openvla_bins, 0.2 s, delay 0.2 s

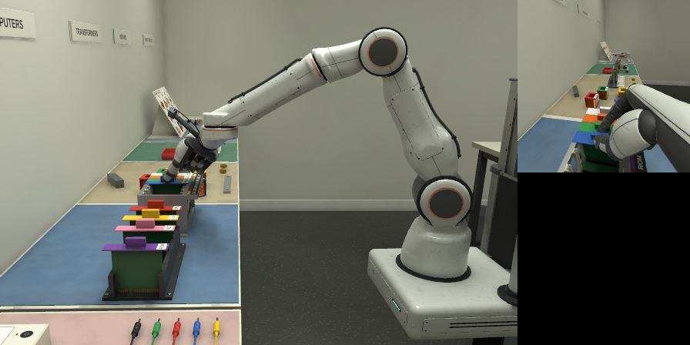R -259 6 1319, -62 71 33, 7 -37 93, 0, tips 22 53 177, 23 78 178, 9 64 89, -14 61 80, -31 59 72. Camera 492, 2 -97 -26

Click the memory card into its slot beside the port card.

128 136 130 128 128 128 1 128 128 128 128 128 128 128 128 128 128 128 128 128 128 128
